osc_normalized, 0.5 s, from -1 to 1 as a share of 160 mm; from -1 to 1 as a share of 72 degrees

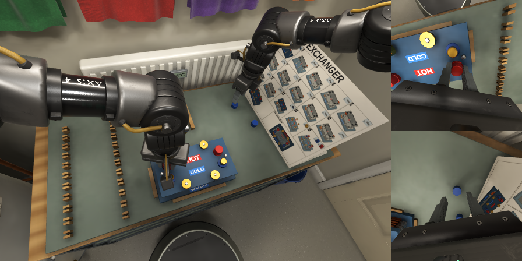R 631 -301 86, 0 0 -100, 49 -87 0, 46. L 439 40 106, 0 0 -100, 43 90 0, 25. Base. Camera 267 73 638, 42 -25 -87, -32 -94 12

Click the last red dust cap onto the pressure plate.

[-0.003, -0.006, -0.174, 0.000, 0.000, 0.000, 0.17, 0.000, 0.000, 0.000, 0.000, 0.000, 0.000, 1.00, 0.000, 0.000, 0.000]
